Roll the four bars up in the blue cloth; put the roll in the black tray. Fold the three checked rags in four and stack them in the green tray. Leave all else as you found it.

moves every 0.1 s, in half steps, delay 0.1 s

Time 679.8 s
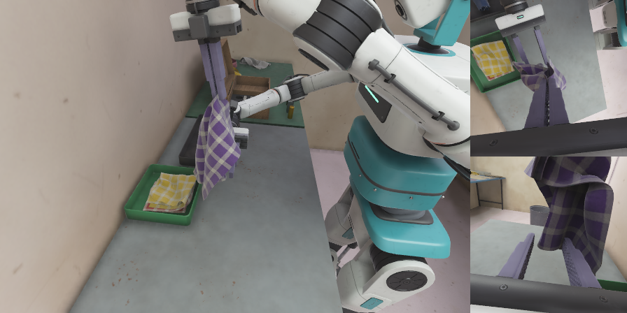C536 R491618383490517402401500510050e558598492 L491565387518598495594481473003e529519339

hold
R500500500500502500490
hold
R498500500
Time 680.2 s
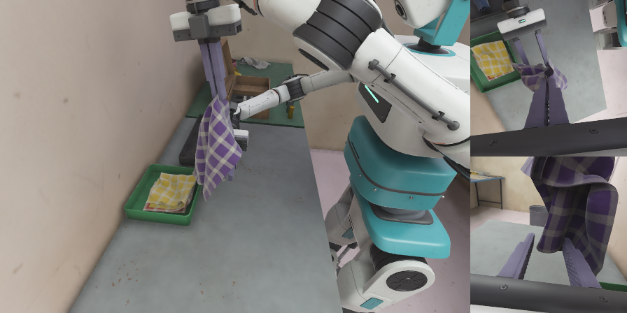C536 R490618381489517402401500511050e558598492 L491565387518598495594481473003e529519339

hold
hold
hold
R500500500500500500490
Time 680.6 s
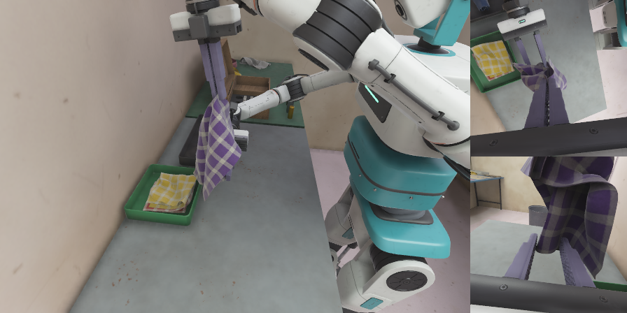C536 R490618381489517402401500511040e558598492 L491565387519598495594481473003e529519339

hold
hold
hold
hold
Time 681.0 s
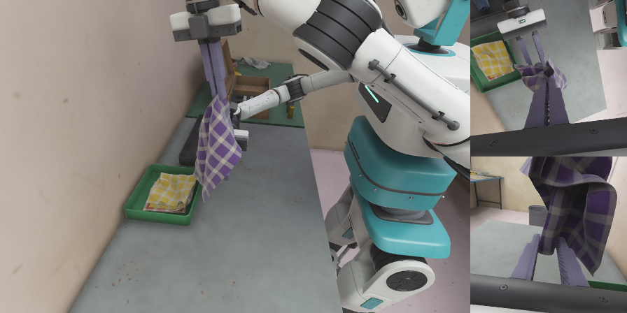C536 R490618381489517402401500511030e558598492 L491565387519598495594481473003e529519339

hold
hold
hold
hold
